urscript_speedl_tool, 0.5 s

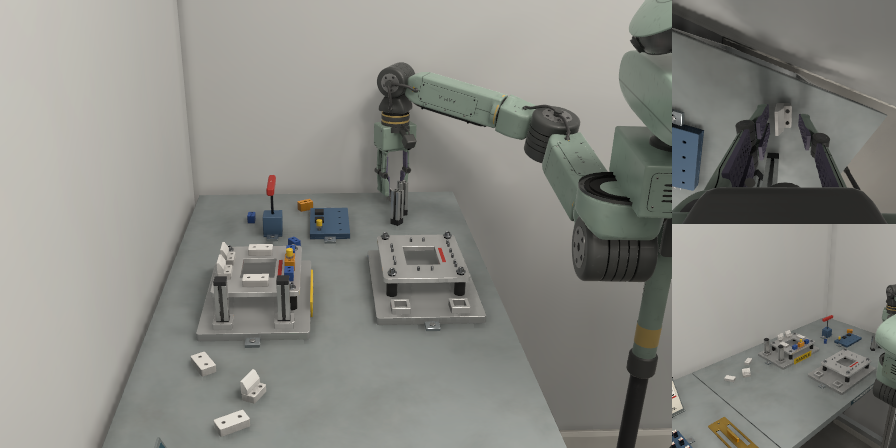R 129 630 1653, 0 100 0, 93 0 36, 38. Base. Camera 669, 0 40 92, 100 1 0

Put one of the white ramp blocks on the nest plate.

speedl(in_tool([0.000, 0.000, 0.030, 0.00, 0.00, -0.02]), a=5)
rq_move(174)
set_base([0.000, 0.000, 0.000])
